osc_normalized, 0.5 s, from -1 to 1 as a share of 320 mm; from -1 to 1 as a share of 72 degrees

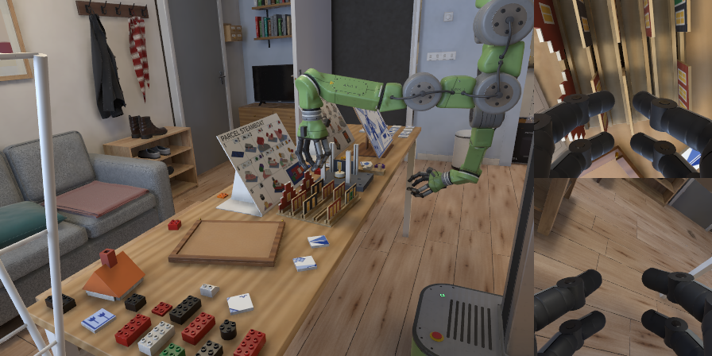R 322 -363 636, 88 -22 -42, 5 -84 55, 29, tips 18 -23 147, 18 22 147, -18 22 147, -18 -22 147. L 549 280 919, -1 0 -100, -96 28 0, 13, tips 19 14 146, 18 -14 146, -18 -14 147, -18 14 147. Base. Camera 130 1302 1278, 47 -81 -34, -87 -48 -7

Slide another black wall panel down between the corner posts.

[0.000, 0.000, 0.000, 0.000, 0.000, 0.000, 0.53, 0.000, 0.000, 0.000, 0.000, 0.000, 0.000, 0.000, 0.000, 0.000, 0.000, 0.000, 0.000, 0.002, 0.074, -0.156, -0.002, -0.001, 0.112, 0.80, 0.000, 0.000, 0.000, 0.000, 0.000, 0.000, 0.000, 0.000, 0.000, 0.000, 0.000, 0.000, 0.000, 0.000, 0.000]
